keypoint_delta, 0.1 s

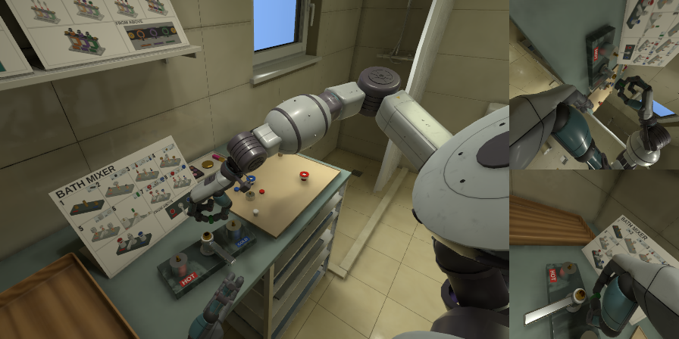R -139 562 563, 1 100 0, -100 1 1, 1, tips 24 41 133, 27 72 135, 9 54 86. L -60 532 334, 51 -53 68, 4 -78 -63, 119, tips 21 14 152, 30 -130 154, 6 -130 154. Base. Camera 1504, -1 56 83, 100 1 0

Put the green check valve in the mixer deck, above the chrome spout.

R491503482494501500503500500t501501500i501498499m500500501 L500500500501500501501501501t500500500 B500500500
